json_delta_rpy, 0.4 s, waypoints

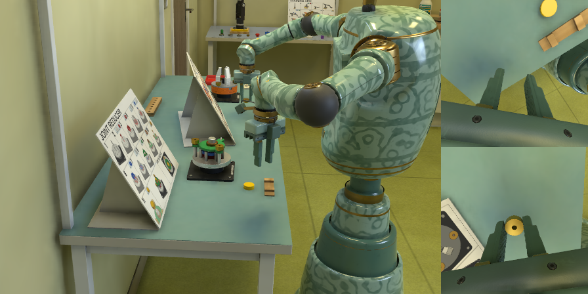R 432 -580 894, -1 -1 -100, -100 -6 1, 25. L 330 240 965, 0 -1 -100, -71 -70 0, 30. Base. Camera 307 1572 1538, 10 -92 -37, -99 -11 2

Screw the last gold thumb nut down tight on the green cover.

{"right": {"position": {"x": -0.7, "y": 115.4, "z": 43.0}, "rotation": {"roll": 0.6, "pitch": 0.3, "yaw": 34.2}, "grip": 0.00}, "left": {"position": {"x": 0.1, "y": 0.5, "z": -0.2}}}
